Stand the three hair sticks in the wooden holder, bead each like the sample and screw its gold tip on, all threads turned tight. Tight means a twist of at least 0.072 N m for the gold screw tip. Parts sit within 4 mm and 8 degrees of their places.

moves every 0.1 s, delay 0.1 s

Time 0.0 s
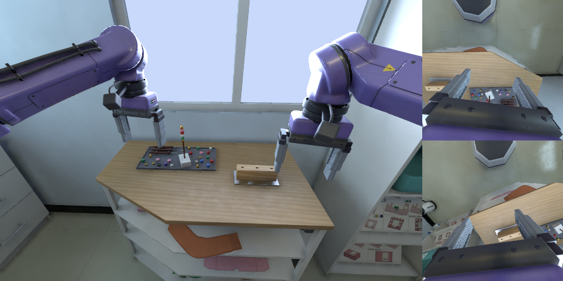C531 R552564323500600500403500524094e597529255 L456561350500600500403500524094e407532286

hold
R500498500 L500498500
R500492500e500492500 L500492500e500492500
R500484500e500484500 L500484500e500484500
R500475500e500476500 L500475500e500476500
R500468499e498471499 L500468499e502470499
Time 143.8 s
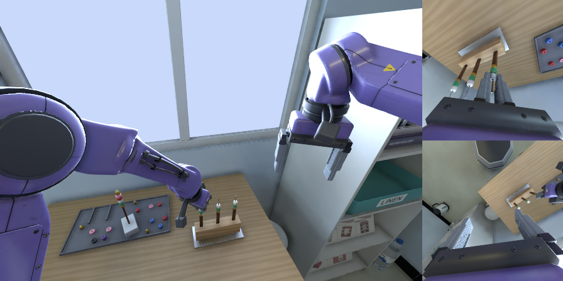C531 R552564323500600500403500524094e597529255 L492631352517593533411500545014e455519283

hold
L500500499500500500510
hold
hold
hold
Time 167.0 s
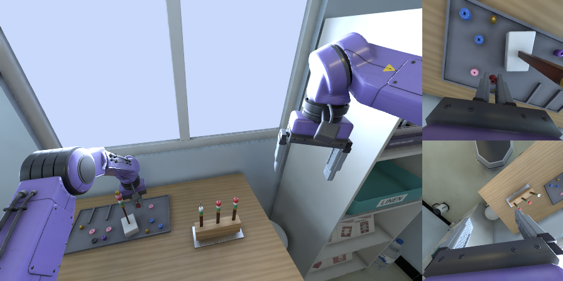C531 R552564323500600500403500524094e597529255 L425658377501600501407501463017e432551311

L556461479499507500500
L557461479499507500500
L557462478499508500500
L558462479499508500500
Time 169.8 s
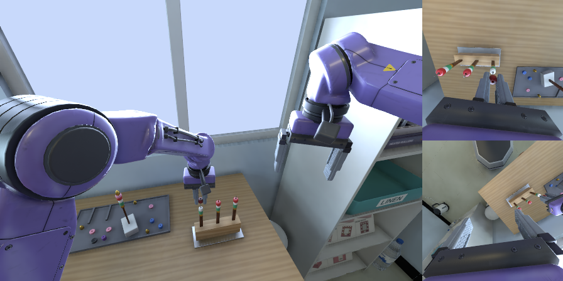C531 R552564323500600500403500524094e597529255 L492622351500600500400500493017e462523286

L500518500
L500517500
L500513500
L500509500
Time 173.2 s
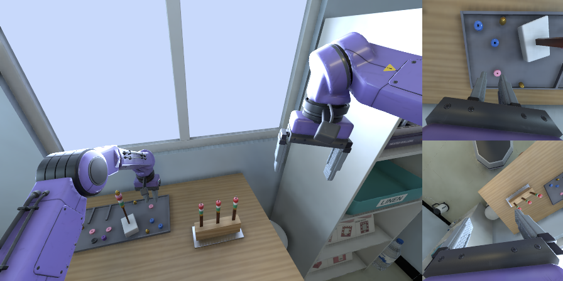C531 R552564323500600500403500524094e597529255 L433660384500600499400500494028e434561314

hold
hold
hold
hold
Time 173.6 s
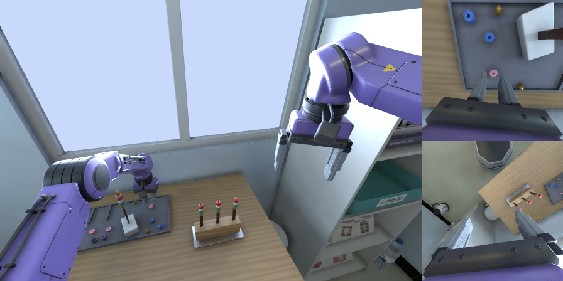C531 R552564323500600500403500524094e597529255 L431664385500600500400500494028e434563315

L499505500
L499510499
L499516499
L499520499
L499518500
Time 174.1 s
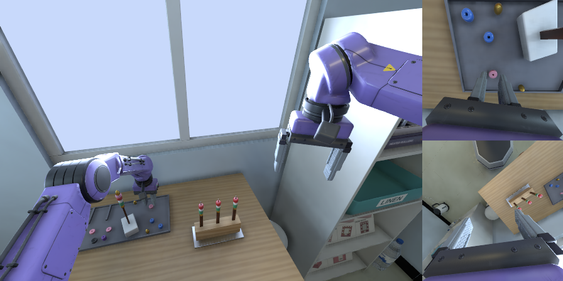C531 R552564323500600500403500524094e597529255 L431667385500600500400500494028e434566316

L500514500
hold
L500504500
L500501500
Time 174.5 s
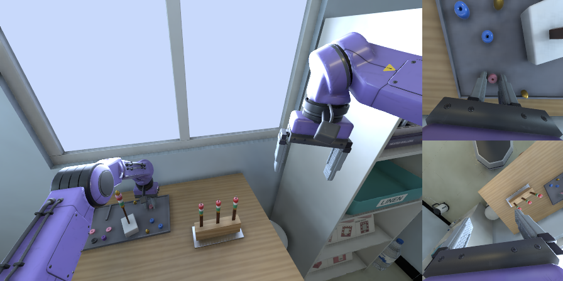C531 R552564323500600500403500524094e597529255 L431671385500600500400500494028e434568316

hold
hold
L500500500500500500472
hold
hold
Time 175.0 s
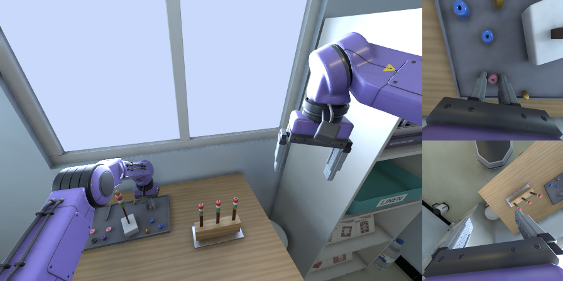C531 R552564323500600500403500524094e597529255 L431671385500600500400500494019e434569316

hold
L500496500
L500490500
L504479500500501500500
L511466500500503500500
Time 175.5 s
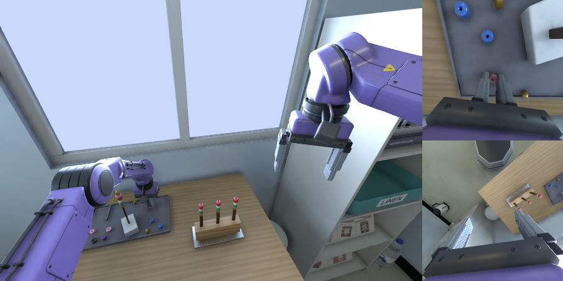C531 R552564323500600500403500524094e597529255 L431669385500600500400500494019e434567316

L524456499500507500500
L539452499500511500500
L551452497500514500500
L558454494500514500500
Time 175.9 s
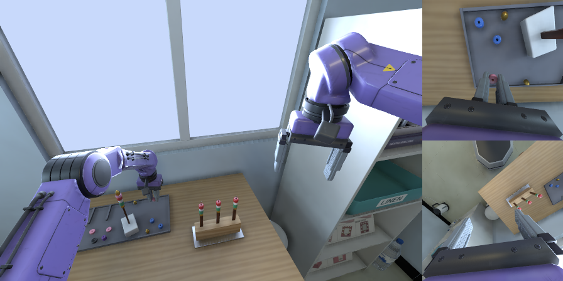C531 R552564323500600500403500524094e597529255 L441655385500600500400500504019e438556313

L560456490500513500500
L560458487499512500500
L561459483499510500500
L561461479499508500500
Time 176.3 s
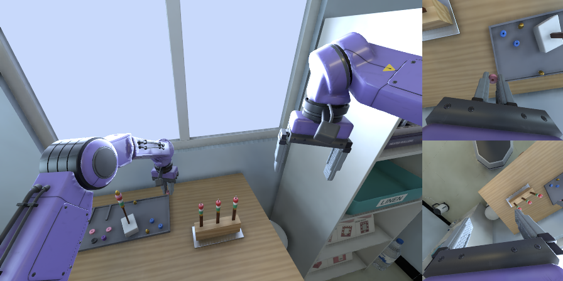C531 R552564323500600500403500524094e597529255 L462640381500600500402500519019e446546309

L561463476500507500500
L562466474500507500500
L563468474500508500500e523479482
L563469474499510500500
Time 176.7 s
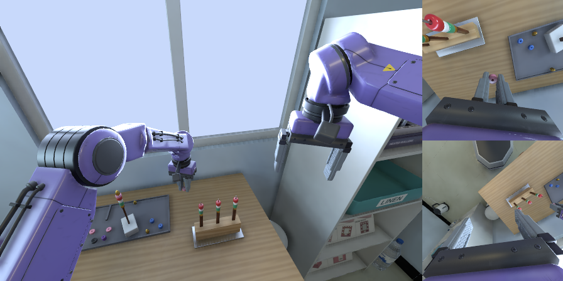C531 R552564323500600500403500524094e597529255 L479630374500600500403500525019e454538303

L564471475499512500500
L565472475499514500500
L566473476500516500500
L567474476500517499500
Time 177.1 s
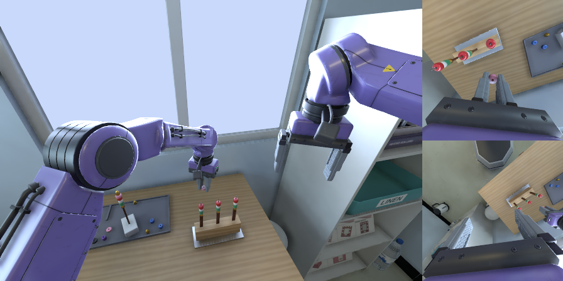C531 R552564323500600500403500524094e597529255 L500621366499600500408499539019e462534299

L565477477500518499500
L562479479500517499500
L551486482500515500500
L536497488500511500500
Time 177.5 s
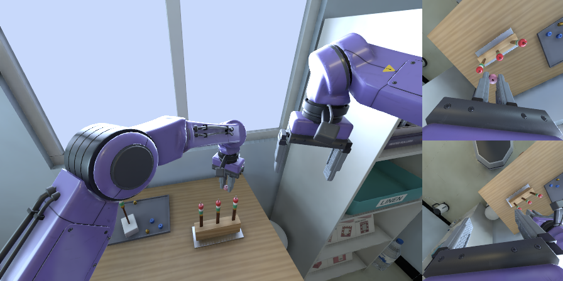C531 R552564323500600500403500524094e597529255 L519614360500600500417500555019e471536296

L520504493
L509506497
hold
hold
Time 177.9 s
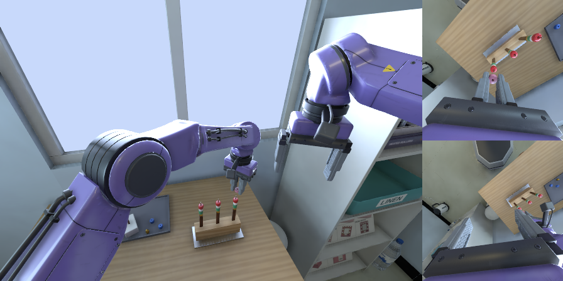C531 R552564323500600500403500524094e597529255 L525616358500600500420500560019e473537296

hold
hold
L499504500
L497509500
L497514500
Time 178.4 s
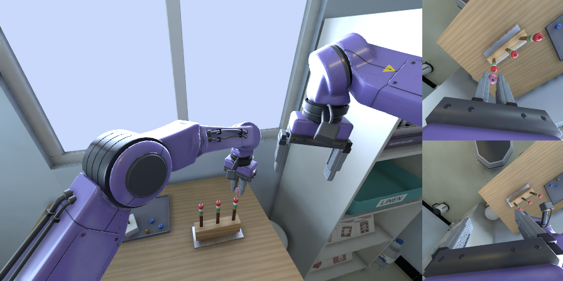C531 R552564323500600500403500524094e597529255 L524617358500600500420500560019e473537296

L497517500500500499500
L498515500
L499513500
L500511500
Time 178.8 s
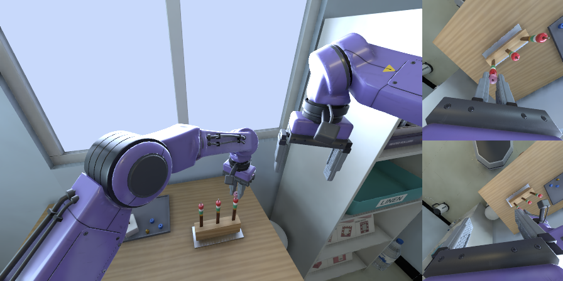C531 R552564323500600500403500524094e597529255 L524622358501600500420500560019e473538297

L500511500
L500509500
L500507500
L500504500
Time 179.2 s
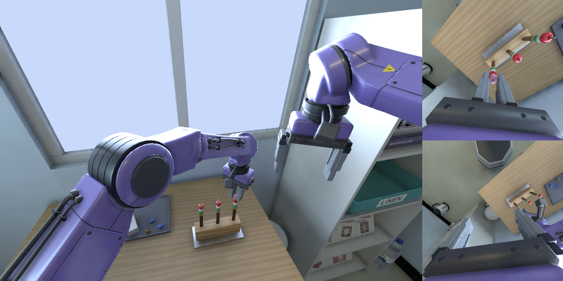C531 R552564323500600500403500524094e597529255 L524624358501600500420500560019e474540297

hold
L500501500
hold
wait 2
L500500500500500500511
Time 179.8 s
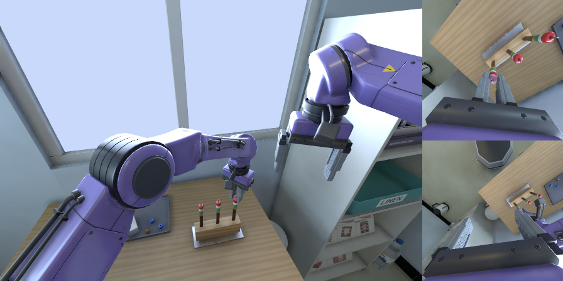C531 R552564323500600500403500524094e597529255 L524625358501600500420500560019e474540297

hold
hold
hold
L500496500
L500490500
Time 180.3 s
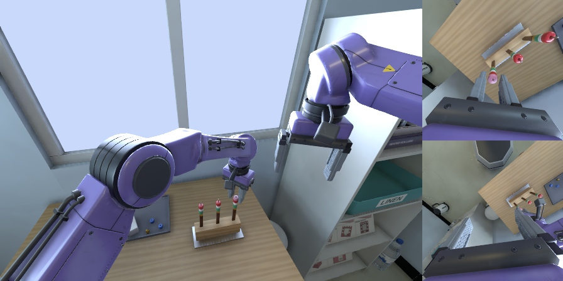C531 R552564323500600500403500524094e597529255 L524625358500600500420500560030e474540297

L496478500
L489466500500499500500
L473463501500498500500
L454469501500496500500
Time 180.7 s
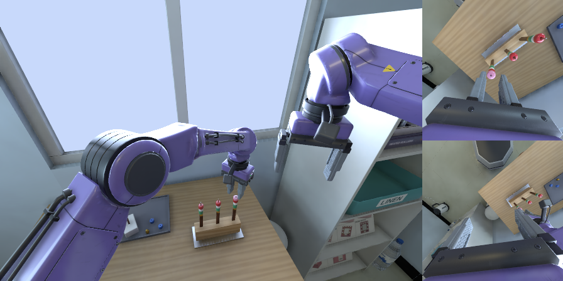C531 R552564323500600500403500524094e597529255 L521617358501600500419500559030e471536295

L437480502499496500500
L427489502499496500500
L423494502499496500500
L422497502500496501500
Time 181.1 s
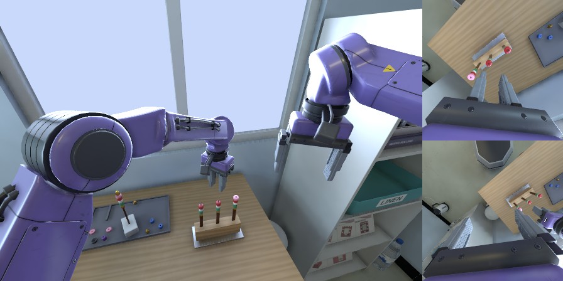C531 R552564323500600500403500524094e597529255 L500611359501600500417501556030e458527292

L423498502500496501500
L423499502500496501500
L423499502500496501500
L422500502500496500500
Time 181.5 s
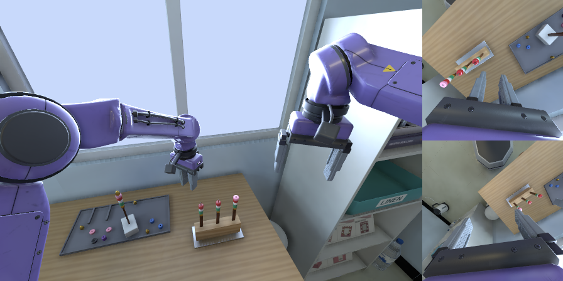C531 R552564323500600500403500524094e597529255 L476611360501600500414500552030e444522289

L422500502500496500500e456498492
L422500502499496501500e457500492
L423499502499496501500
L423499503499496501500
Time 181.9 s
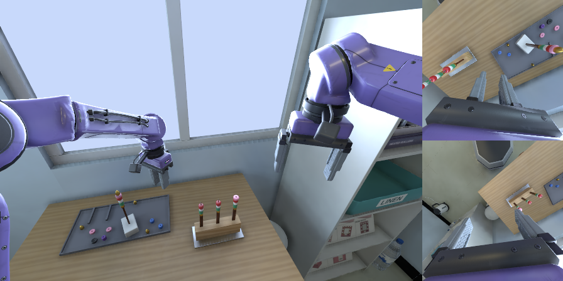C531 R552564323500600500403500524094e597529255 L451611360501600500412501548030e431521286

L423500503500496501500
L423500503500496501500
L422501502500496501500
L423502501500496500500
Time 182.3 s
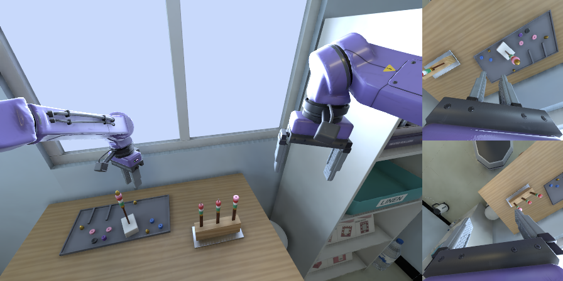C531 R552564323500600500403500524094e597529255 L427611361501600500410501544030e419523284

L424508501500495500500
L426517500500495501500
L433530499500494501500e471522504
L443544497500494501500
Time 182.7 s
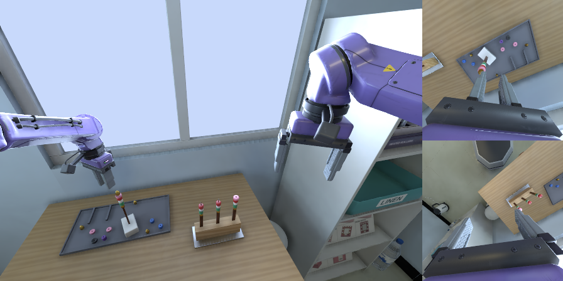C531 R552564323500600500403500524094e597529255 L404615361501600500408501539030e410528284

L457557495500494501500
L473567493500495501500
L488572492500495501500
L501575491501495500500
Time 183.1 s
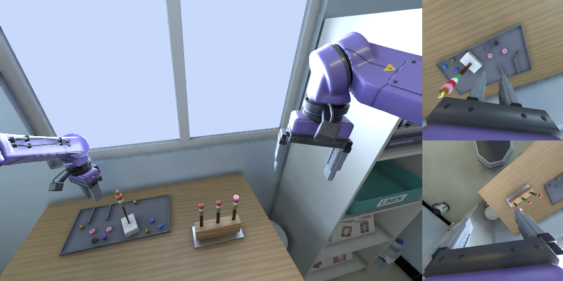C531 R552564323500600500403500524094e597529255 L393637359500600499406501533030e404537288

L508573492501496500500
L511570492501496500500
L511560494
L508545496
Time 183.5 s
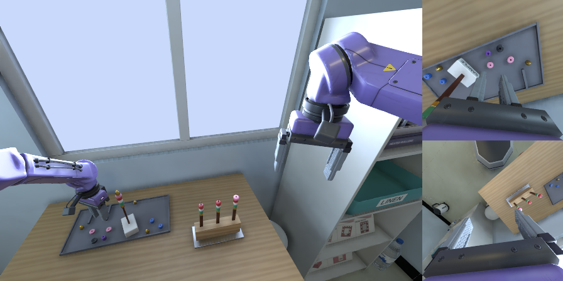C531 R552564323500600500403500524094e597529255 L395656357500600499404501529030e404545295

L504529498
hold
L501506499
hold
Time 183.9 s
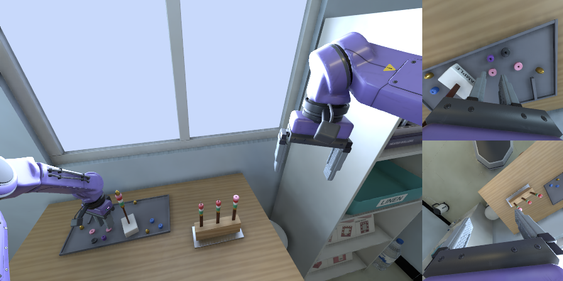C531 R552564323500600500403500524094e597529255 L396663356500600500404500529030e404549298

hold
hold
L500504499
L500510499500499500500
L499516499e498511505
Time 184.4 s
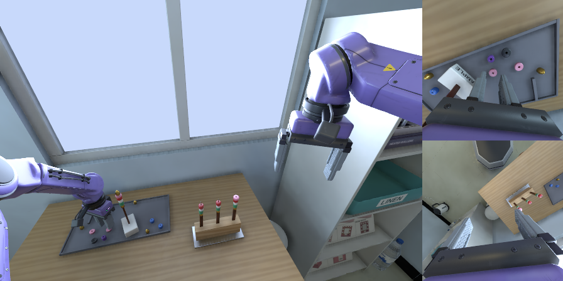C531 R552564323500600500403500524094e597529255 L396665356500600500404500529030e404549298

L500520499e498514506
L500518500e498512505
L500513500e499509504
L500507500e500505502
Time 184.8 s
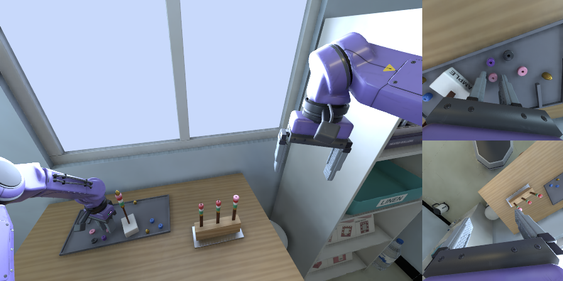C531 R552564323500600500403500524094e597529255 L396670356500600500404500528030e404554300

Le500503501
L500502499
hold
L500500500500500501470
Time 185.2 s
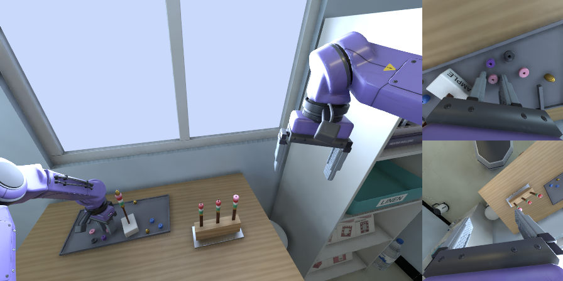C531 R552564323500600500403500524094e597529255 L396671356500600500404500528030e404554300

hold
hold
L500500500500500500500
L500499500
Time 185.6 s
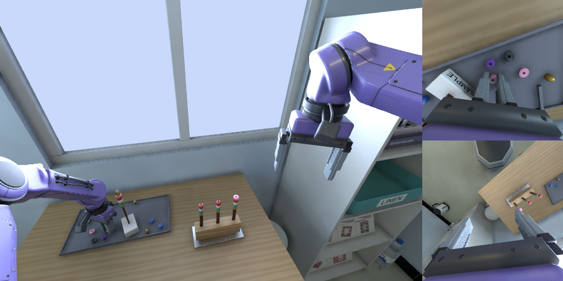C531 R552564323500600500403500524094e597529255 L396671356500600500404500528019e404554301

L500494500
L500486499
L500472495
L500459489
L502449477
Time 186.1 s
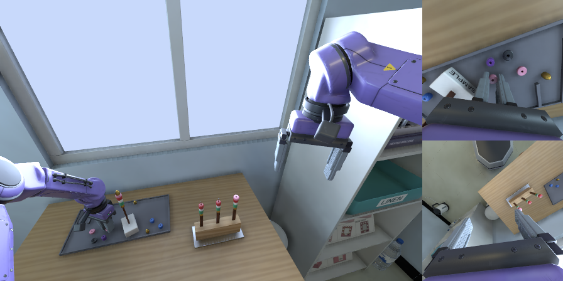C531 R552564323500600500403500524094e597529255 L396664355500600500404500528019e404548297

L506444468
L516443465
L527445468e513452462
L541450476
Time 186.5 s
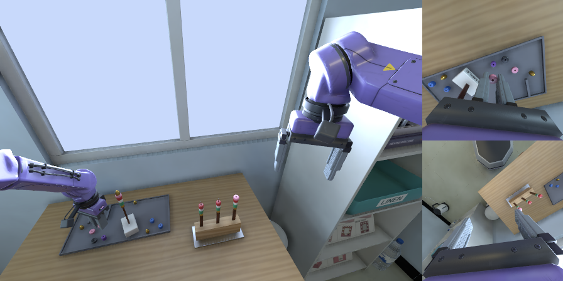C531 R552564323500600500403500524094e597529255 L400647346500600501404500528019e406533286

L553457485
L561465495
L567472503
L569477509
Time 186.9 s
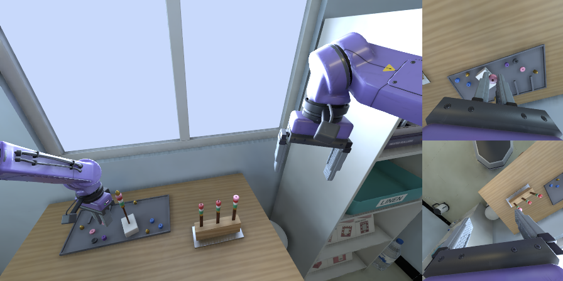C531 R552564323500600500403500524094e597529255 L417635343499600500404499528019e416523281

L571481512
L571484514
L571485515
L571485515e533500512
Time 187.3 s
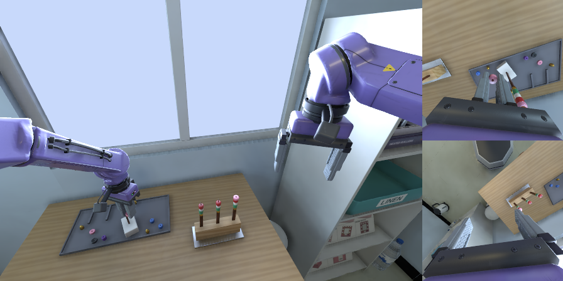C531 R552564323500600500403500524094e597529255 L436629346499600500404499528019e428520284

L571485515
L571485515
L571485515
L571486515
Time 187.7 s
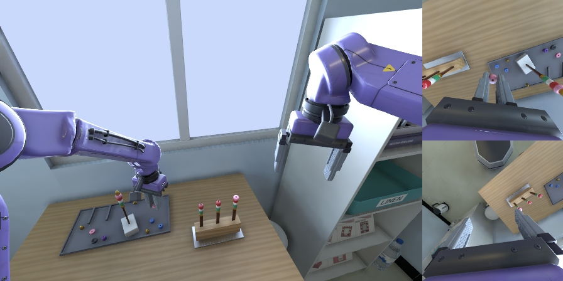C531 R552564323500600500403500524094e597529255 L458625351499600500404499528019e439521287

L571486515
L571485514
L571485513
L571484512
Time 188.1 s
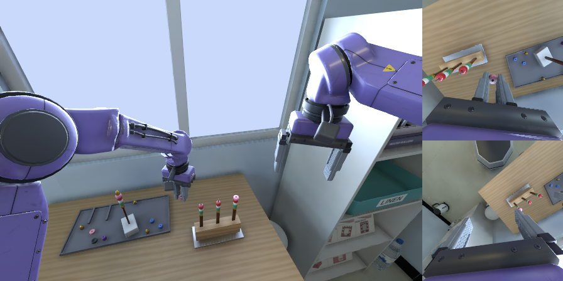C531 R552564323500600500403500524094e597529255 L480620356499600500404499528019e452524291

L570484509
L564483501500500499500
L554485494
L536493489
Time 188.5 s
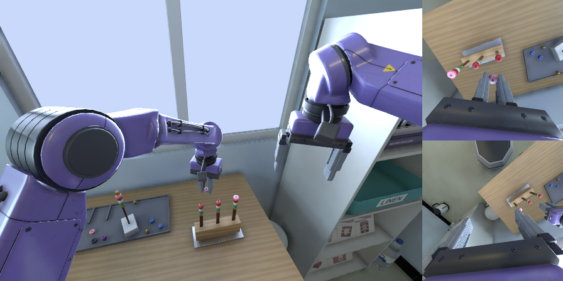C531 R552564323500600500403500524094e597529255 L502615359499600500404499528019e463528292

L519502489
L507506493
hold
hold
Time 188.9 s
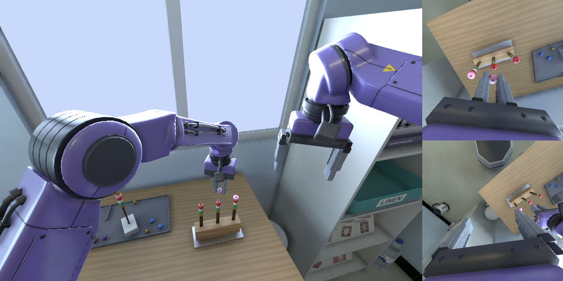C531 R552564323500600500403500524094e597529255 L509615356500600500404500528019e466528291

hold
hold
L498505498
L497509496
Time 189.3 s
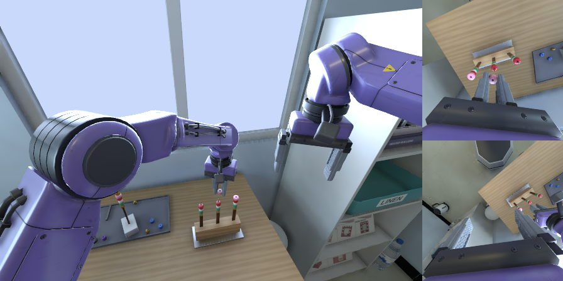C531 R552564323500600500403500524094e597529255 L509615356500600500404500528019e466528291

L496515495
L497517496
L498516497
L499514498
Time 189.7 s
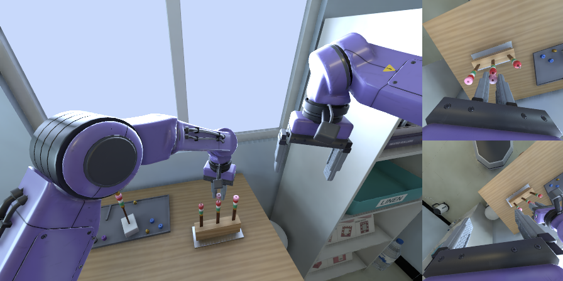C531 R552564323500600500403500524094e597529255 L508621354500600500404500528019e466529292

L500512499
L500511500
L500509500
L500507500
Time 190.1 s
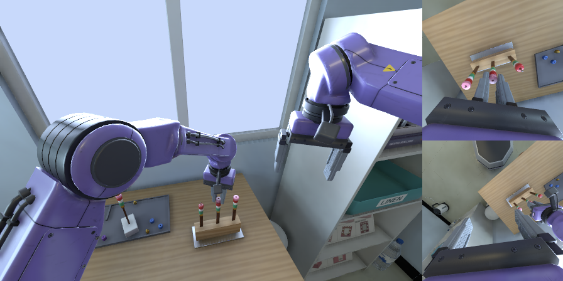C531 R552564323500600500403500524094e597529255 L508624354500600500404500528019e467530292

hold
L500502500
L500501500
hold
hold
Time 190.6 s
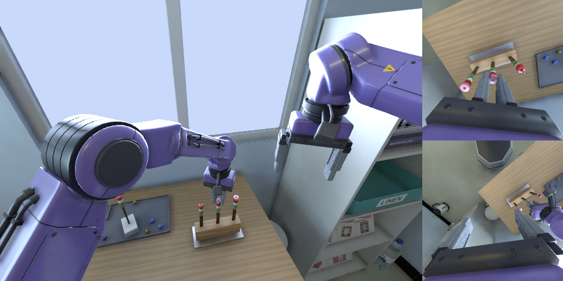C531 R552564323500600500403500524094e597529255 L508625354500600500404500528019e467530293

hold
L500500500500500500511
hold
hold
hold
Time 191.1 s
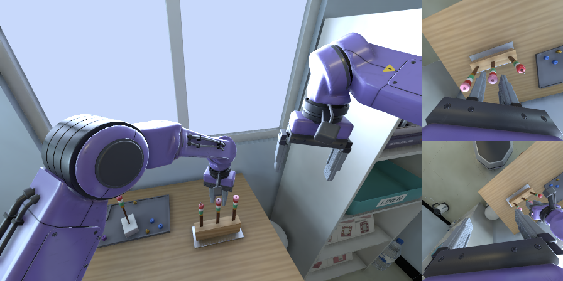C531 R552564323500600500403500524094e597529255 L508625354500600500404500528030e467530293

L500496500
L500490500
L494479504
L484469511
L470463519
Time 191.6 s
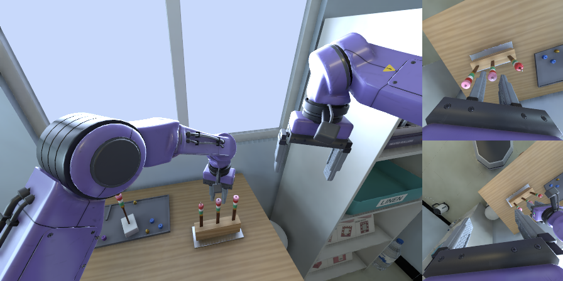C531 R552564323500600500403500524094e597529255 L506620355500600500404500528030e465529292

L455463525
L443468527
L434474524500499500500
L429481519500498500500
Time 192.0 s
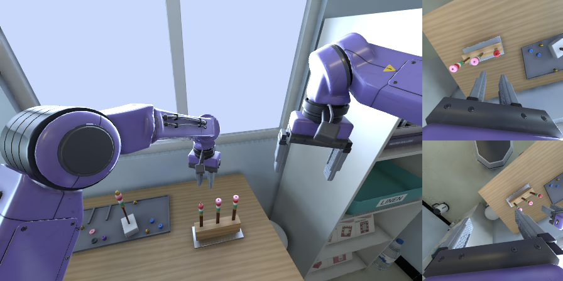C531 R552564323500600500403500524094e597529255 L491610363500600500404500528030e456526292

L426487513
L425492508500498500500
L424497504500498500500
L424500501500497500500e457497493
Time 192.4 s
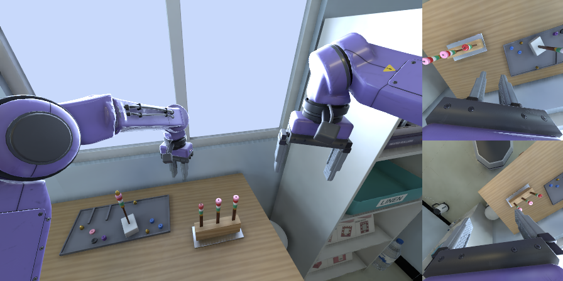C531 R552564323500600500403500524094e597529255 L464606367501600500403501525030e443524291

L423503499e458499493
L423505497500497501500e459500492
L423506497500497501500
L424506496
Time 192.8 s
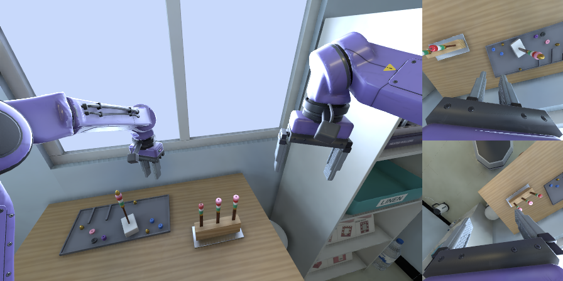C531 R552564323500600500403500524094e597529255 L443607366501600500403501523030e429523288

L424506496500497501500
L424506496
L424506496500497501500
L423507496499497500500
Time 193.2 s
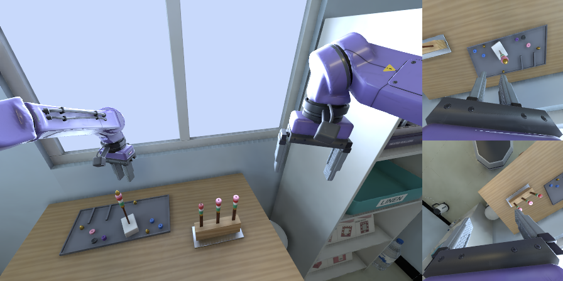C531 R552564323500600500403500524094e597529255 L416609365500600500402500520030e418525286

L424509496499497500500
L425515495500497500500
L428523494500497501500e468521499
L434533491500497501500
